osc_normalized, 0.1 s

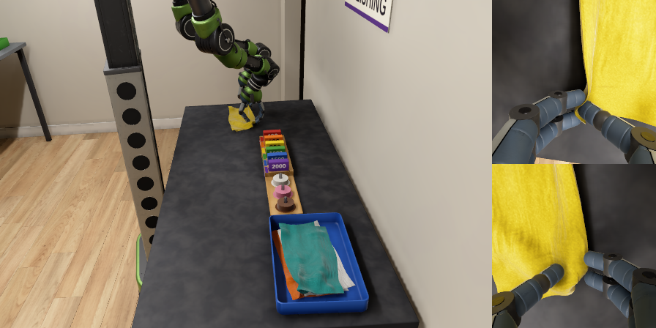R 357 79 29, 2 5 -100, 99 -15 1, 20, tips 0 -19 145, 12 19 146, -12 18 147. L 389 251 32, 3 -15 -99, -99 15 -5, 0, tips 0 12 142, 12 2 145, -12 1 143. Base. Camera 2 -1469 737, 17 85 -50, 97 -23 -5

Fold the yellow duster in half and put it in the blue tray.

[-0.008, -0.012, 0.001, -0.019, 0.011, 0.001, 0.67, 0.000, 0.000, 0.000, 0.000, 0.000, 0.000, 0.000, 0.000, 0.000, 0.000, 0.000, 0.000, 0.000, 0.000, 0.000, 1.00, 0.000, 0.000, 0.000, 0.000, 0.000, 0.000, 0.000, 0.000, 0.000, 0.000, 0.000, 0.000]
